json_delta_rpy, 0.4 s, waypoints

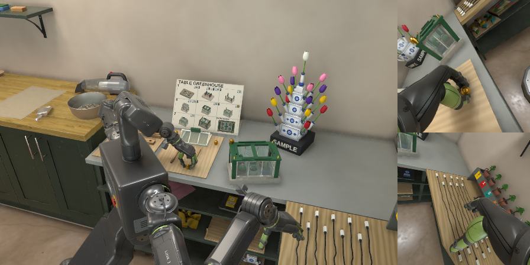R 332 -418 255, 0 0 -100, 100 0 0, 96, tips 15 -12 123, 21 106 124, 4 106 125, -13 107 122, -28 104 102. L 361 307 27, 0 0 -100, -78 62 0, 17, tips 15 -29 124, 24 -61 125, 6 -62 125, -10 -40 64, -21 -40 57. Base. Camera -181 -924 1065, 38 76 -53, 89 -45 -1

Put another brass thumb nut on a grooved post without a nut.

{"right": {"position": {"x": 0.0, "y": -0.1, "z": 0.0}, "thumb": {"thumb_x": 0.0, "thumb_y": 0.1, "thumb_z": 0.0}}, "left": {"position": {"x": 9.3, "y": -4.7, "z": 50.6}, "rotation": {"roll": 0.0, "pitch": -0.1, "yaw": 4.6}, "grip": 0.02, "thumb": {"thumb_x": 1.1, "thumb_y": -8.1, "thumb_z": -1.9}, "index": {"index_x": -0.8, "index_y": 4.7, "index_z": -1.5}, "middle": {"middle_x": 0.0, "middle_y": 2.1, "middle_z": -0.8}, "ring": {"ring_x": 0.1, "ring_y": 0.1, "ring_z": -4.3}, "little": {"little_x": 0.2, "little_y": 0.0, "little_z": -3.5}}}
